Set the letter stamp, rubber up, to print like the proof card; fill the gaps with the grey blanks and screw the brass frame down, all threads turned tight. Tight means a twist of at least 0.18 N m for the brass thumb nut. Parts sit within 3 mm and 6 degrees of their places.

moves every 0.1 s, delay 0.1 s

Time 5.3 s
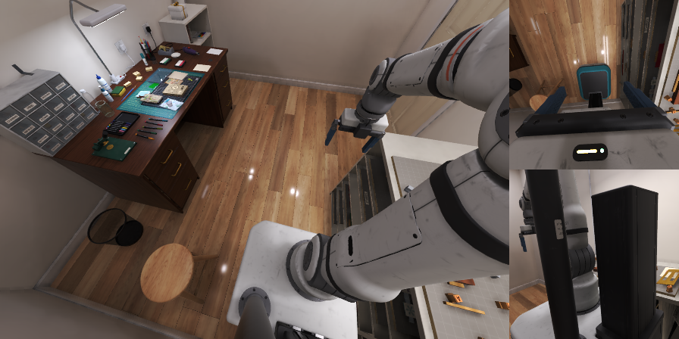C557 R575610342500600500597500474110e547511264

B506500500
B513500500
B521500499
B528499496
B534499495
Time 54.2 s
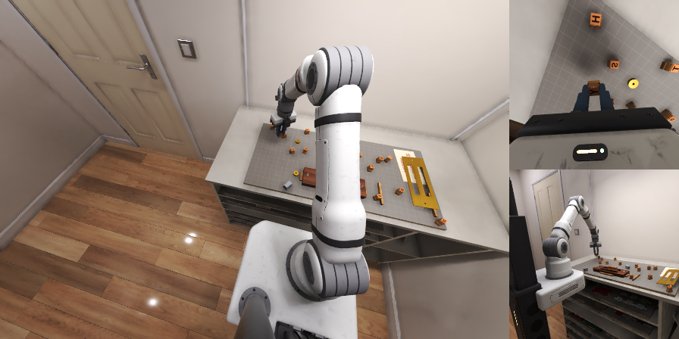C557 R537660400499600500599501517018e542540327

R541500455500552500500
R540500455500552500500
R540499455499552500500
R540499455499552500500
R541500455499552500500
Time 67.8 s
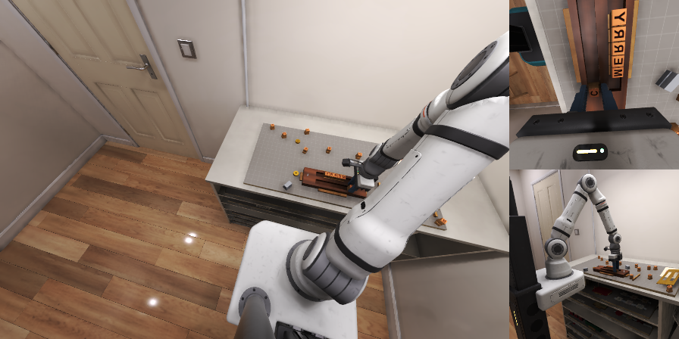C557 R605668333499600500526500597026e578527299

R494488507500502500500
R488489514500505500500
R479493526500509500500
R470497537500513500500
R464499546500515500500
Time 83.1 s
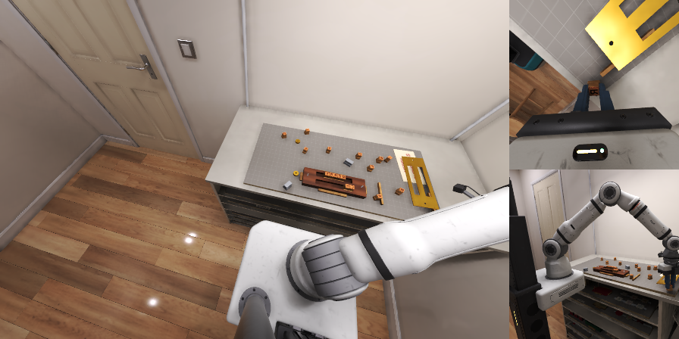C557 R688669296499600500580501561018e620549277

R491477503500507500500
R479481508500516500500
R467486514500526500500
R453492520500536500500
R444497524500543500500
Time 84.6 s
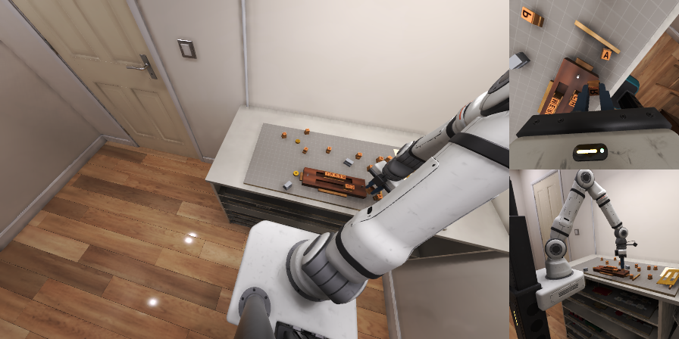C557 R612659328500600499519499402018e576523292

R458503518501533501500
R471508513501523501500
R485512507500513501500
R494513503
R499510502
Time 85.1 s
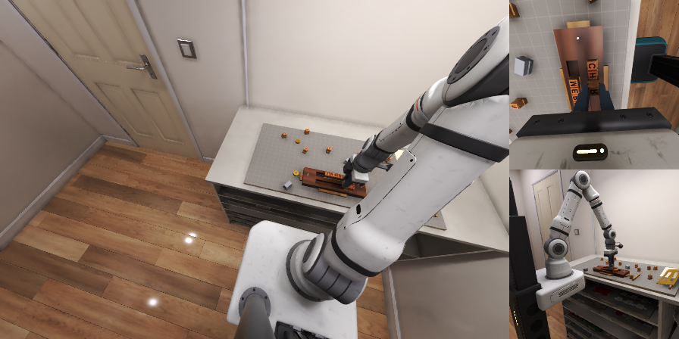C557 R596663335500600499475499403018e571524297

R500507501
R500504500
hold
hold
R501500500
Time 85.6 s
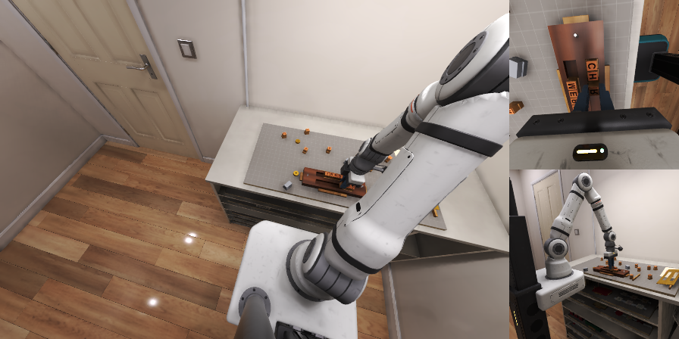C557 R595666335500600499475499403018e572525299

hold
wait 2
R500501500
R501502500
R501504500
R501505500
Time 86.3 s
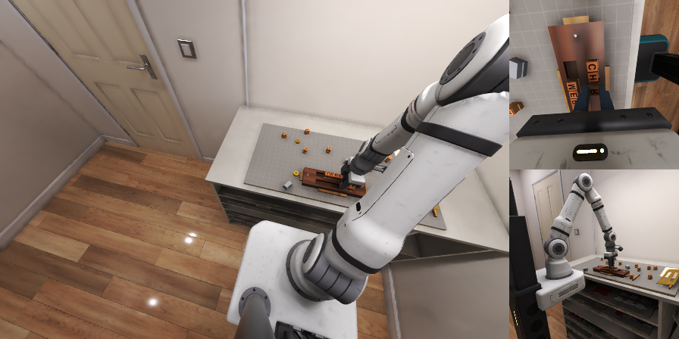C557 R596667335500600499475499403018e573525300

R501505499
R501505499
R501506499
R501506500
R500505500
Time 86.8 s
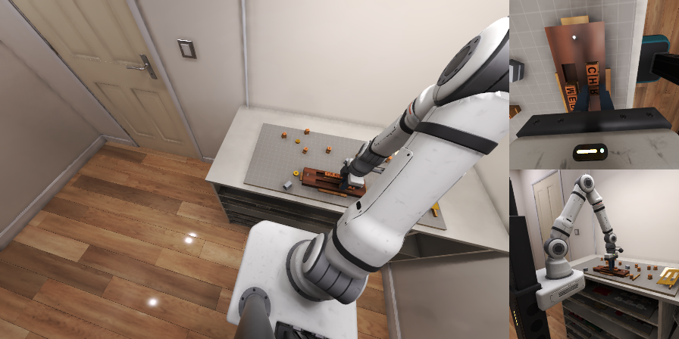C557 R596670335500600499475499403018e575527302

hold
hold
R500500500500501500510
R500500500500501500508
hold
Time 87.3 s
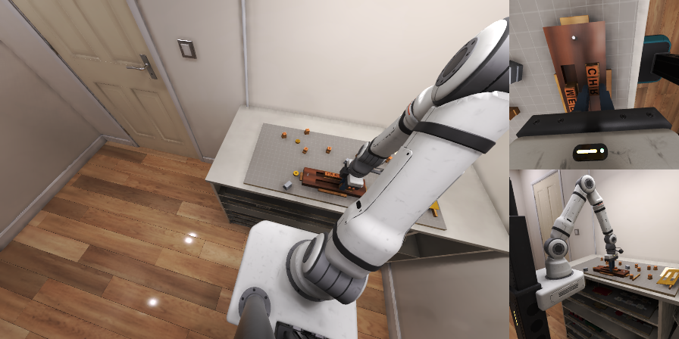C557 R597670335500600500474500403026e575527302

hold
hold
R500497500
R500493500
R500488500
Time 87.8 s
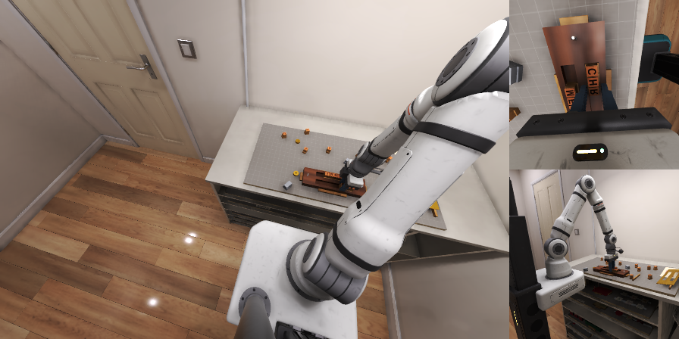C557 R596670335500600500474500403026e574527301

R502486501500500500506
R507486504500502500500
R517489509500505500500
R530493517500509500500
R541497524500512500500
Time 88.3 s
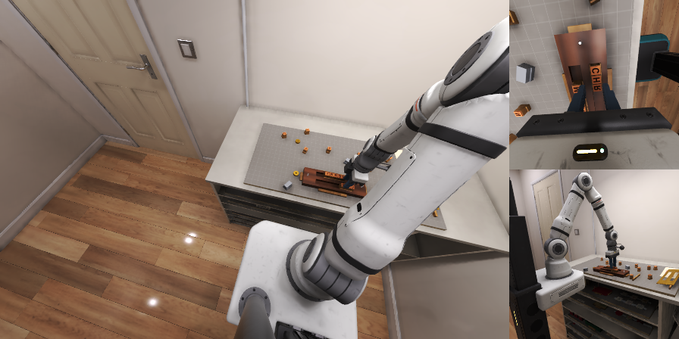C557 R601663338500600500469500405032e575526299

R550500529500514500500
R555500531500516500500
R557500532500517500500
R557500532500517500500
R557500532500517499500
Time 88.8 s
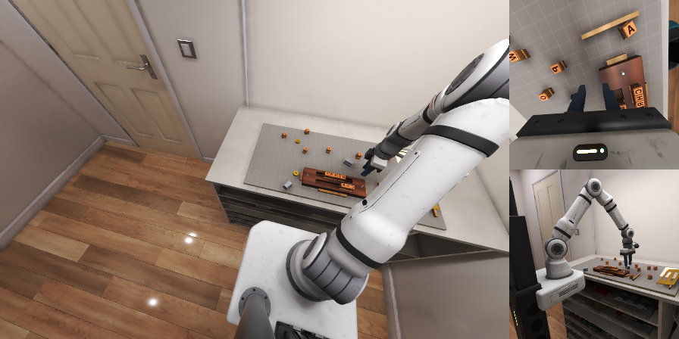C557 R629663354499600499444499417032e589537307

R557500533500516499500
R556500533500516499500
R553501531501516499500
R547502527501514499500
R537503521501511499500
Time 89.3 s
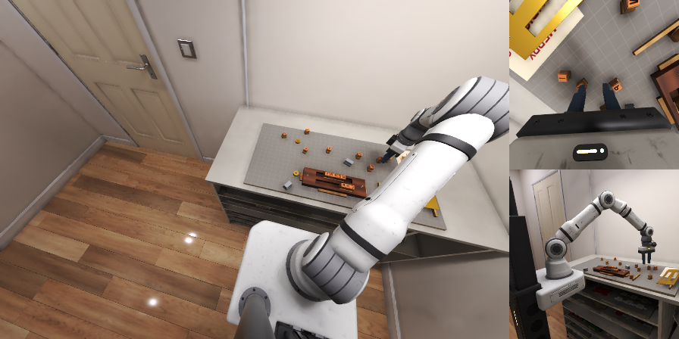C557 R657663370499600500423499437032e604557315

R525506514500507499500
R514507508500504500500
R505505504
R501503501
hold
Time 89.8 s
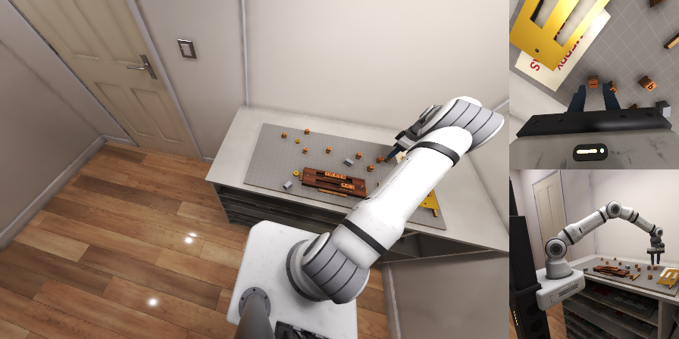C557 R667666375499600499417499444032e608565318

R500501500
hold
hold
hold
R500502500
R500504500
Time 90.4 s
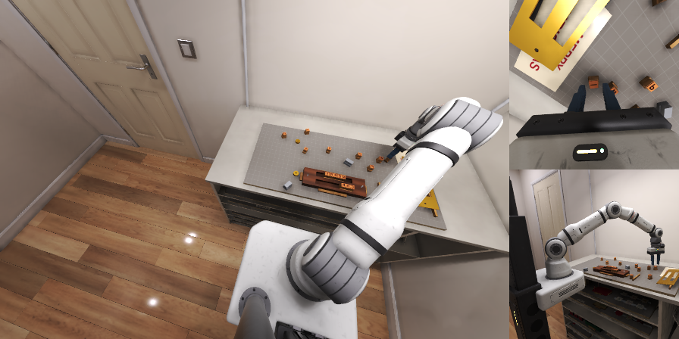C557 R667667376499600500417499444032e608565318

R500508500
R500510500500499500500
R500512500
R500512500
R500509500
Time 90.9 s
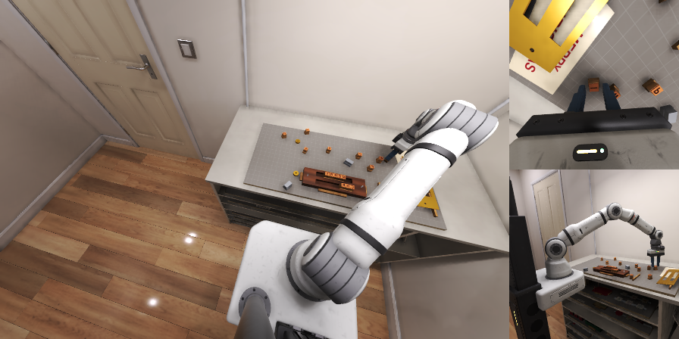C557 R667672376499600500418499443032e609568319

R500505499
hold
hold
R500500500500500500468
hold
hold
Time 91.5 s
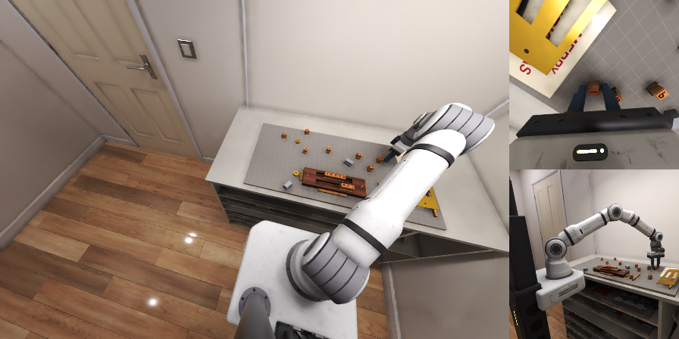C557 R667674376499600500418499443032e610569319

hold
hold
hold
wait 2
R500497500
R500492500
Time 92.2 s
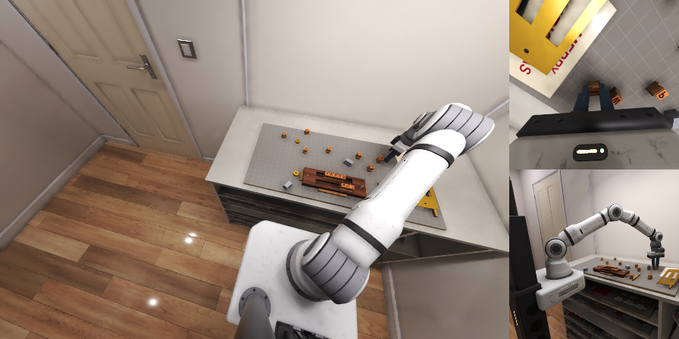C557 R667673376499600500418499443018e610569319

R500485500
R499480499
R497477498500499500500
R492477496500498500500
R480480490500495500500
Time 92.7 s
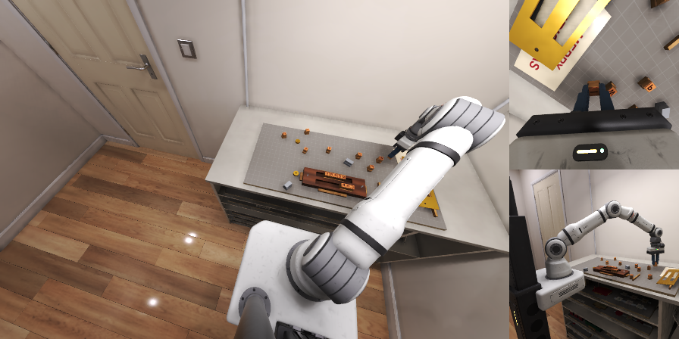C557 R666665375499600500418499443018e608564318

R467486483500491500500
R455492476500487500500
R446497472500485500500
R441499469500485501500
R439500468500484501500
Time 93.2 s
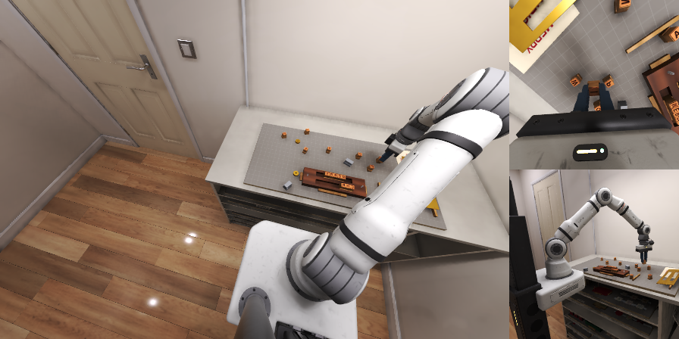C557 R642660363500600500433500426018e593542309

R439500468499484501500
R439500469499484500500
R439500469500484500500
R440500468500484501500
R443500470499484501500
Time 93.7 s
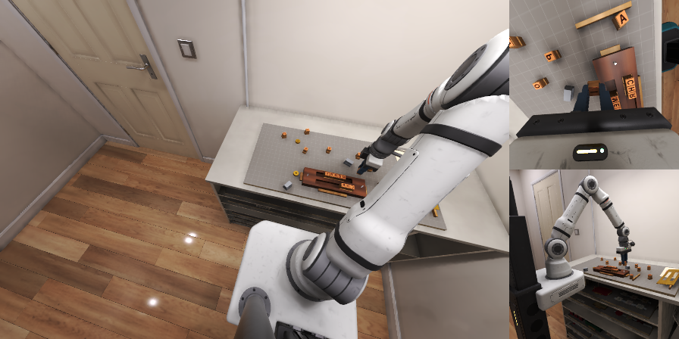C557 R613660348500600500455501411018e580529302

R448501473499486501500
R460504480500490501500
R473507486500493501500
R487510493
R495512497500498500500
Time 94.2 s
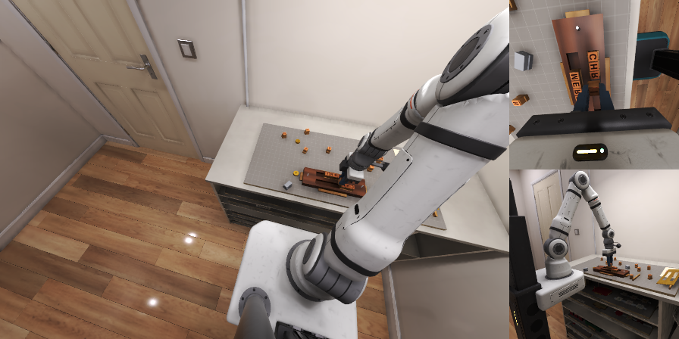C557 R591662336499600500474500403018e569523297

R499510500
R500507500500500500500
R500504500
R500502500
hold
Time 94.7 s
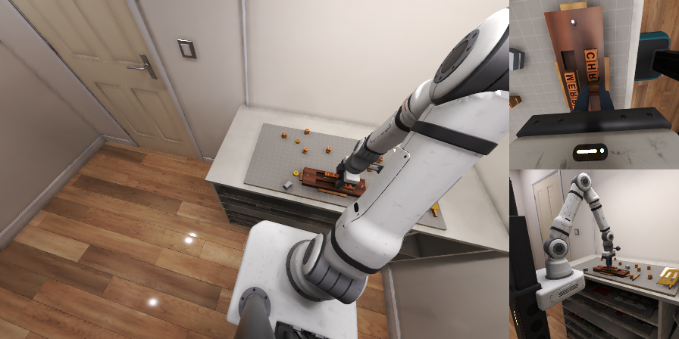C557 R591666336500600500474500403018e570524300

R500500500
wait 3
R500501500
R501503500
R502504499
R502505499
R501505499
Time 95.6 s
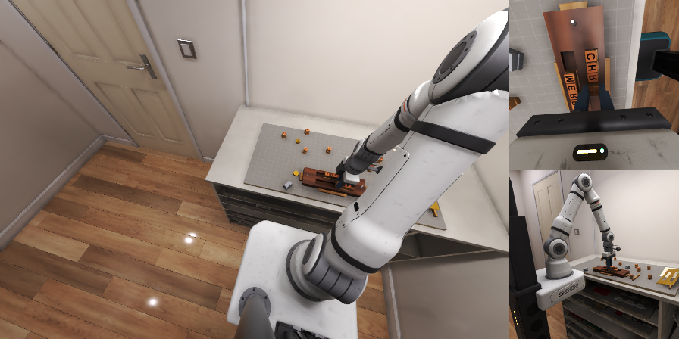C557 R592667336500600500474500403018e571525301

R500506500
R500506500
R501506500
R501504500
hold
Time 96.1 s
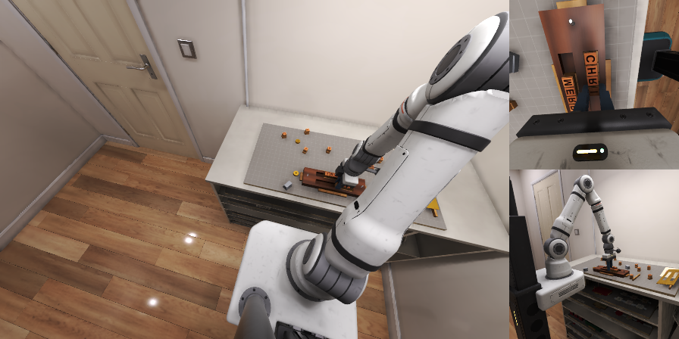C557 R592670336500600500474500403018e573527303

hold
R500501500500500500510
R500501500500500500508
hold
hold
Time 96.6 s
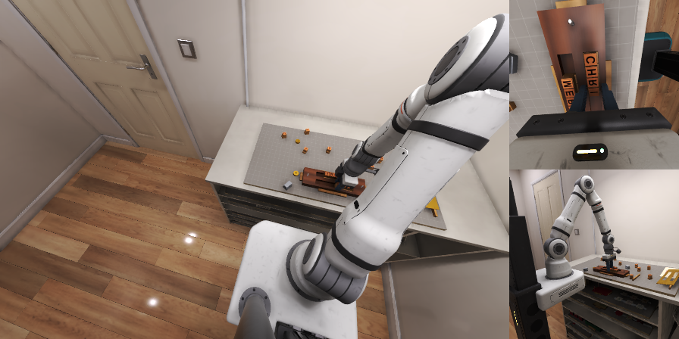C557 R592671336500600500474500403026e573527303

R500498500
R500496500
R500493500
R500488500
R498486502500498500506
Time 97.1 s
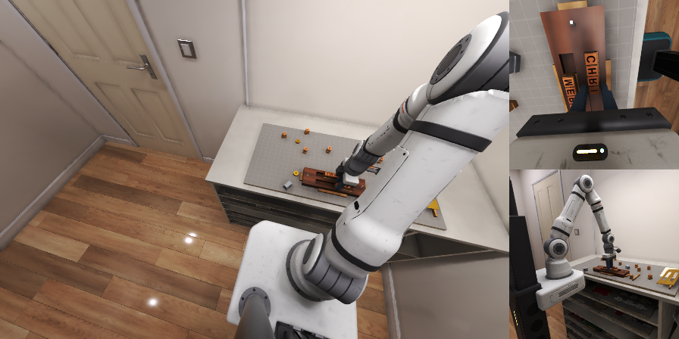C557 R592668336500600500474500403026e571526301

R495486507500495500500
R489489516500488500500
R482493529500479500500
R474497540500470500500
R468499549500464500500
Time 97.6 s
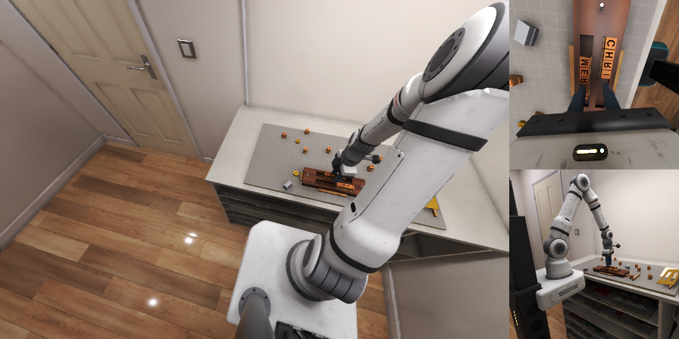C557 R585663348500600500504500400032e565525303

R465500554500460500500
R464500555500459500500
R464500555500459501500
R464500555500459501500
R464500556501459500500
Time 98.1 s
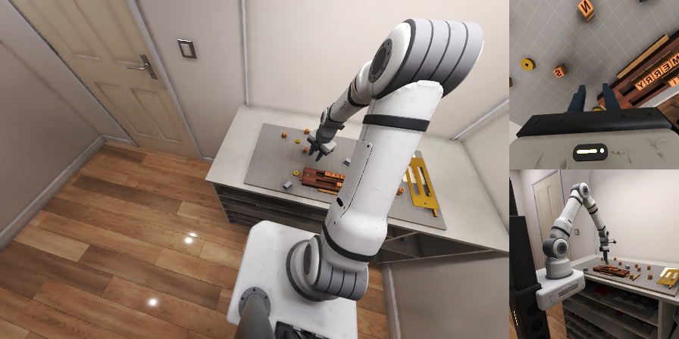C557 R566663376500600499570499429032e556533318

R464500556501458500500
R464500555501458501500
R465500555500459501500
R467500552500462500500
R470501546501466500500
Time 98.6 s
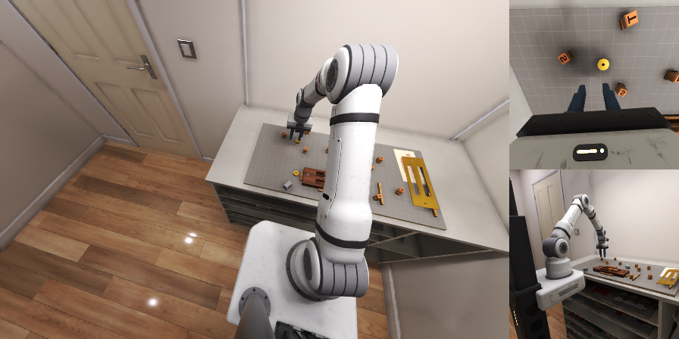C557 R548663405500600499600500495032e546547333

R477504536501473500500
R485506524501482500500
R492507513501490500500
R496505505
R499503501500499500500
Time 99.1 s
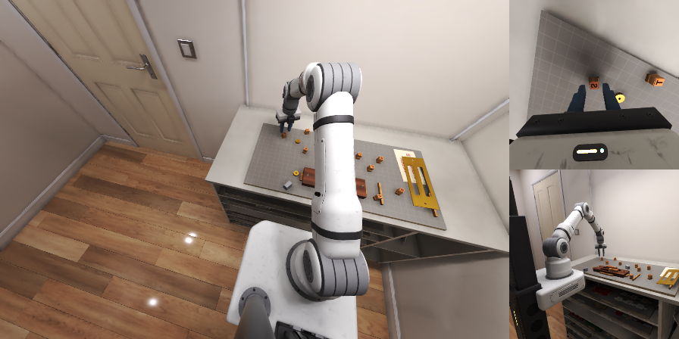C557 R540666417500600500597500525032e542556340

hold
R501501500
hold
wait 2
R500502499
R500504499
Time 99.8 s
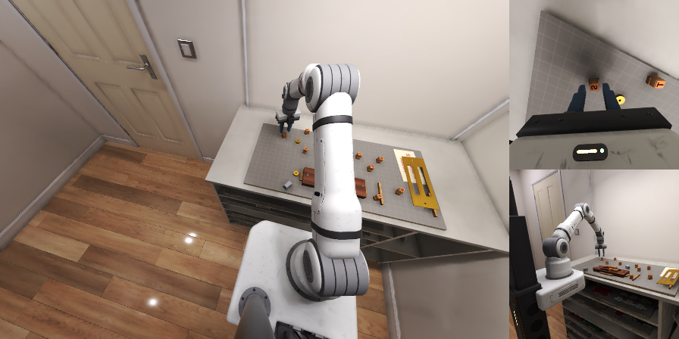C557 R540667417500600500597500525032e542556340

R500507500
R500510500
R501511500
R501511499
R500508500
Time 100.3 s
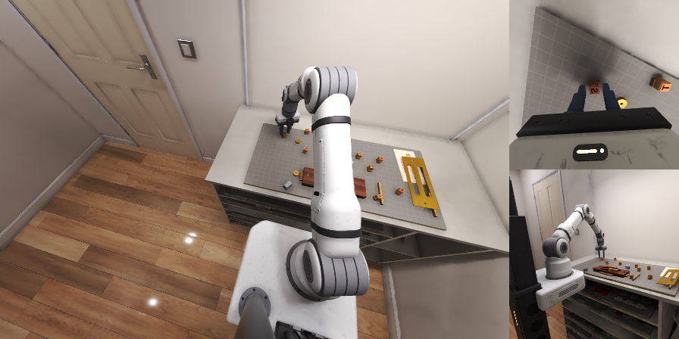C557 R541671417500600500597500525032e542559342

R499505500
R500502500
hold
hold
R500499500500500501468
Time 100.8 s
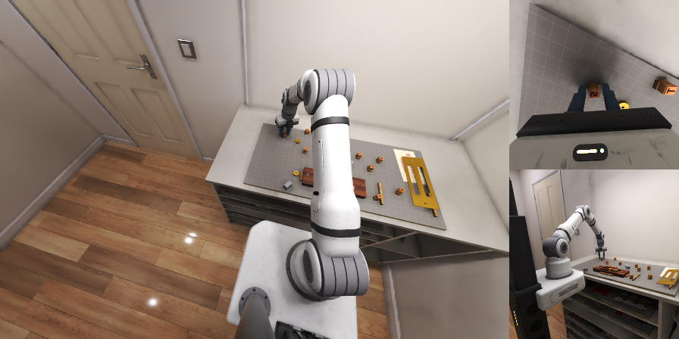C557 R541673417500600500597500525032e542560342

hold
hold
hold
hold
hold
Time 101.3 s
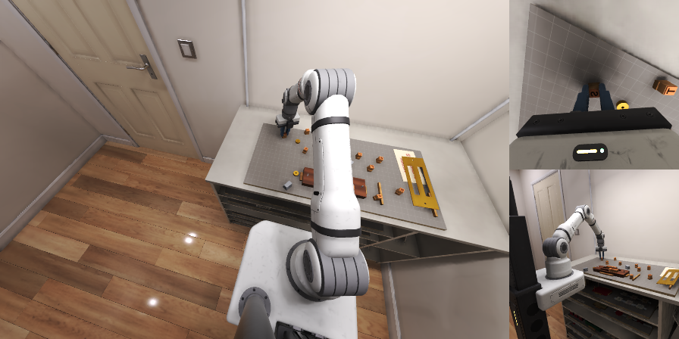C557 R541673417499600500597501525018e543560342

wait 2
R500497499
R500493499
R500487500
R500482500
R501478498500499500500
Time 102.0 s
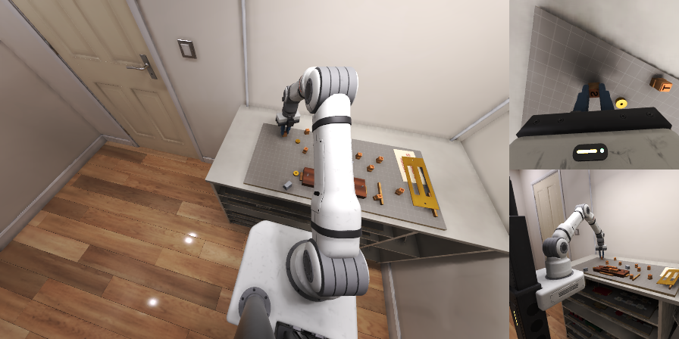C557 R541668417499600500597501525018e543557340

R503477493500497500500
R509481484500494500500
R515485474500490500500
R523491461500485500500
R529496451500482499500
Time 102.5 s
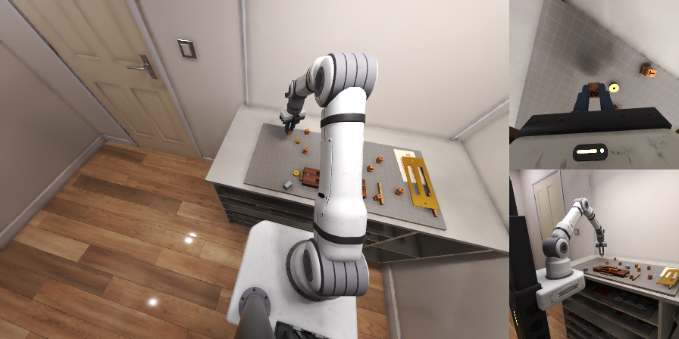C557 R547660406499600500592501539018e546545332

R532499446500480499500
R533500444499479500500
R533500443499478500500
R533500443500478500500
R533500444500478499500
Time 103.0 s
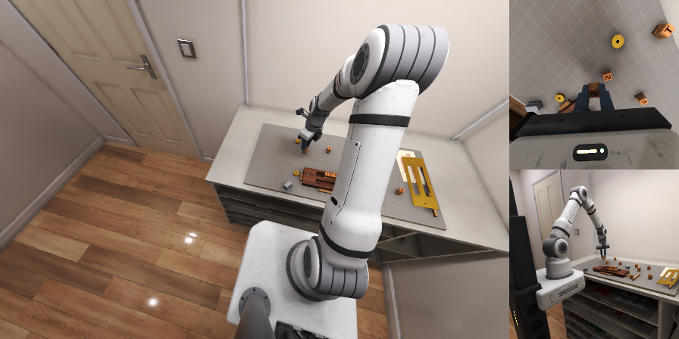C557 R564660377499600500571500571018e554531316

R534500444499478499500
R534500444499478499500
R533500444499479500500
R530500448500481500500
R526500455500483500500
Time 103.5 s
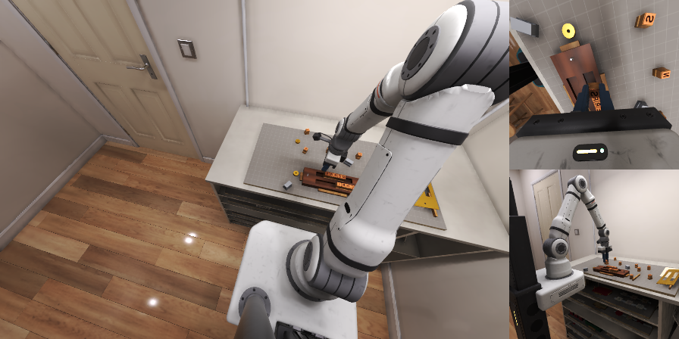C557 R581660348499600500539500592018e562523301

R519503467499487499500
R513507479499491499500
R507511491
R503512497
R500509500
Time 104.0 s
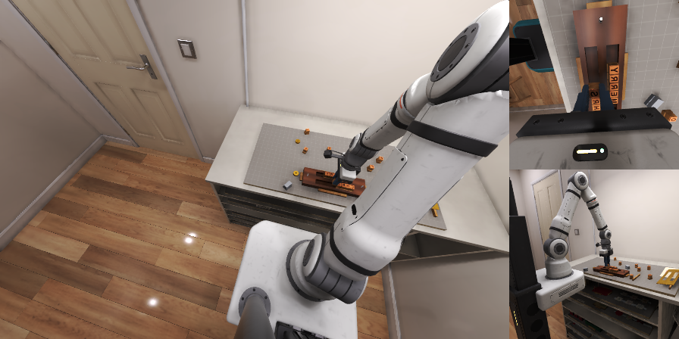C557 R587664337500600500526500597018e566523299

R500506500
R500504500
hold
hold
hold
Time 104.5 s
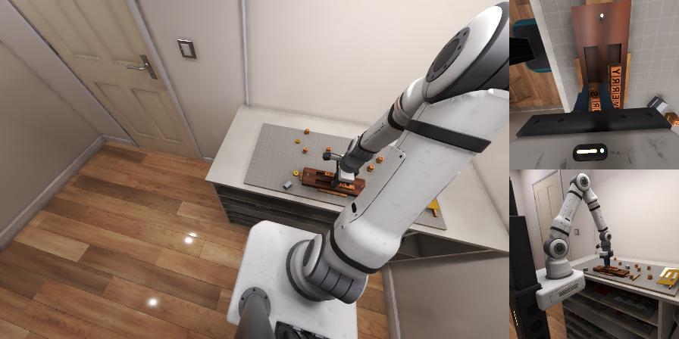C557 R587666338500600500526500597018e567524300

R500500500
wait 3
R501501500
R502502500
R502504499
R501505499
R501505500
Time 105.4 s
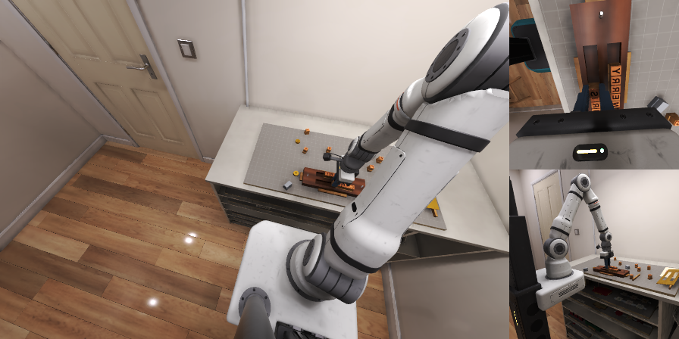C557 R587667337500600500526500597018e568525302

R501505500
R501506500
R500506499
R500504500
R500502500
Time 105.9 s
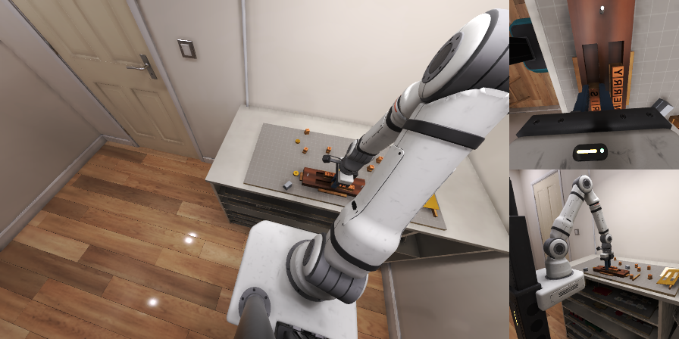C557 R588670337500600500526500597018e570526304

hold
hold
R501501500500499501510
R500501500500500501508
R500501500500500500500
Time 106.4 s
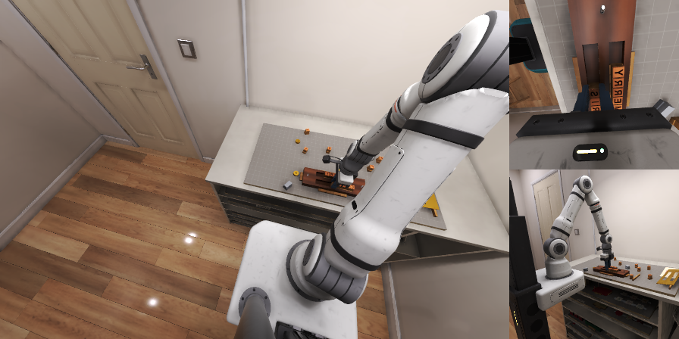C557 R588670337499600500526500597024e570527304

R500500500
R500498500
R500496500
R500493500
R500489500
